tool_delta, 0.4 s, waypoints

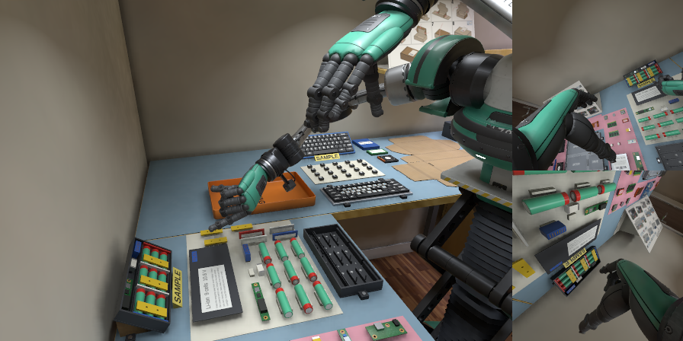R -105 381 644, -96 29 4, 5 32 -95, 72, tips 15 -12 123, 15 106 124, 6 44 74, -10 40 66, -21 39 60. L 126 122 458, 0 100 0, 90 0 44, 96, tips 15 12 123, 21 -106 124, 4 -106 125, -13 -107 122, -28 -104 102. Base. Camera 531, -1 41 91, 100 3 0

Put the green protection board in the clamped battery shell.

R527567506495559518499t500500500i500500500m500500501r500500500l500500500 L500500500 B500500500
